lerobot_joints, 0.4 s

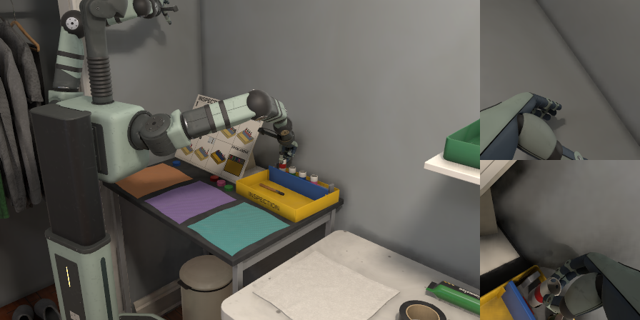R joints 123 52 34 84 28 -7 -47, 596 -366 96, -1 17 -99, 100 -5 -2, 17, tips 13 24 104, 20 55 106, 5 53 105, -8 36 47. L joints 169 2 51 77 76 8 9, 546 137 630, 79 18 -58, -44 -49 -75, 80, tips 12 7 104, 18 -85 106, 3 -86 105, -11 -86 102. Torso joints 733. Base. Camera -872 -1075 757, 79 49 -38, 53 -85 0
{"right_j1.pos": 122.5, "right_j2.pos": 52.4, "right_j3.pos": 34.4, "right_j4.pos": 84.5, "right_j5.pos": 27.7, "right_j6.pos": -7.1, "right_j7.pos": -47.1, "right_grip.pos": 21, "right_thumb_x.pos": 12.6, "right_thumb_y.pos": 24.3, "right_thumb_z.pos": 104.0, "right_index_x.pos": 19.6, "right_index_y.pos": 54.7, "right_index_z.pos": 105.6, "right_middle_x.pos": 4.8, "right_middle_y.pos": 52.6, "right_middle_z.pos": 104.6, "right_ring_x.pos": -8.5, "right_ring_y.pos": 35.8, "right_ring_z.pos": 47.2, "left_j1.pos": 168.7, "left_j2.pos": 2.1, "left_j3.pos": 51.5, "left_j4.pos": 77.5, "left_j5.pos": 76.0, "left_j6.pos": 7.7, "left_j7.pos": 9.0, "left_grip.pos": 99, "left_thumb_x.pos": 12.4, "left_thumb_y.pos": 6.8, "left_thumb_z.pos": 104.0, "left_index_x.pos": 17.8, "left_index_y.pos": -85.2, "left_index_z.pos": 105.6, "left_middle_x.pos": 3.2, "left_middle_y.pos": -85.9, "left_middle_z.pos": 105.0, "left_ring_x.pos": -10.8, "left_ring_y.pos": -86.4, "left_ring_z.pos": 101.9, "t1.pos": 732.9, "forward.pos": 0.0, "left.pos": 0.0, "turn_left.pos": 0.0}

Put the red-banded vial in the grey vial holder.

{"right_j1.pos": 121.4, "right_j2.pos": 52.4, "right_j3.pos": 34.2, "right_j4.pos": 84.3, "right_j5.pos": 26.6, "right_j6.pos": -6.7, "right_j7.pos": -47.2, "right_grip.pos": 3, "right_thumb_x.pos": 14.3, "right_thumb_y.pos": 34.0, "right_thumb_z.pos": 101.3, "right_index_x.pos": 18.4, "right_index_y.pos": 46.3, "right_index_z.pos": 103.2, "right_middle_x.pos": 4.7, "right_middle_y.pos": 51.2, "right_middle_z.pos": 104.2, "right_ring_x.pos": -8.4, "right_ring_y.pos": 35.8, "right_ring_z.pos": 47.1, "left_j1.pos": 168.7, "left_j2.pos": 2.1, "left_j3.pos": 51.5, "left_j4.pos": 77.5, "left_j5.pos": 76.0, "left_j6.pos": 7.7, "left_j7.pos": 9.0, "left_grip.pos": 99, "left_thumb_x.pos": 12.4, "left_thumb_y.pos": 6.6, "left_thumb_z.pos": 104.0, "left_index_x.pos": 17.8, "left_index_y.pos": -85.3, "left_index_z.pos": 104.8, "left_middle_x.pos": 3.3, "left_middle_y.pos": -86.1, "left_middle_z.pos": 104.9, "left_ring_x.pos": -10.9, "left_ring_y.pos": -86.5, "left_ring_z.pos": 101.9, "t1.pos": 732.9, "forward.pos": 0.0, "left.pos": 0.1, "turn_left.pos": 0.0}
